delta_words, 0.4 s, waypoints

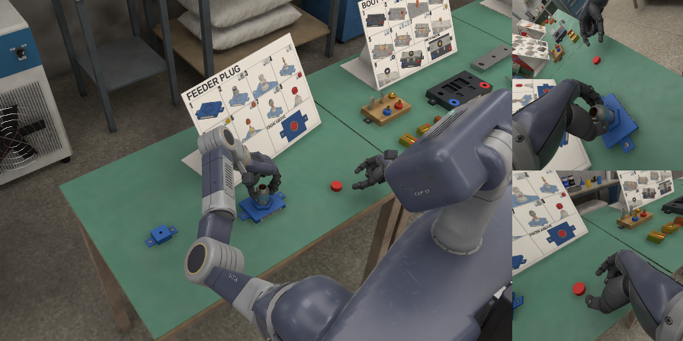R 276 998 965, -69 71 17, 23 0 97, 27, tips 16 18 124, 15 76 125, 6 43 75, -10 40 66, -21 39 59. L 16 990 907, 0 100 0, -88 0 -47, 31, tips 16 -24 124, 24 -69 125, 6 -70 125, -10 -43 56, -22 -42 51. Base. Camera 1051, 0 71 71, 100 0 0

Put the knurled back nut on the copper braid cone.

R right 0 open 1t500500500i500500500m500500500r500500499l500500500 L right 1 cw 8 open 4t500502500i500498500m500498500r500500499l501500500 B500500500
